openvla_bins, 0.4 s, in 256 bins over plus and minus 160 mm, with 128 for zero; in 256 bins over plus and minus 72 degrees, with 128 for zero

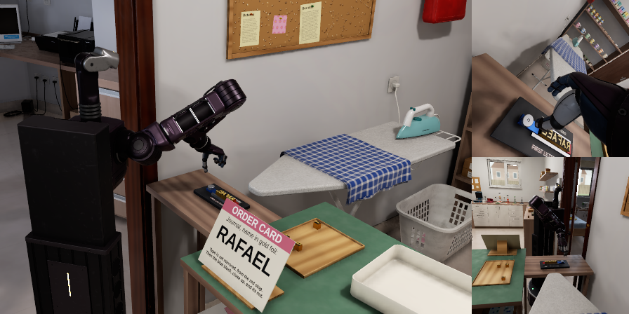R -84 37 2005, 1 89 46, 79 -29 54, 56, tips 12 5 104, 20 74 105, 5 74 105, -8 34 55, -18 33 50. Base. Camera 1805, 3 -92 -40

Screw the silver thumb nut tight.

134 104 126 134 130 124 182 128 128 128 128 128 128 128 128 128 128 128 128 128 128 128 128 128 128
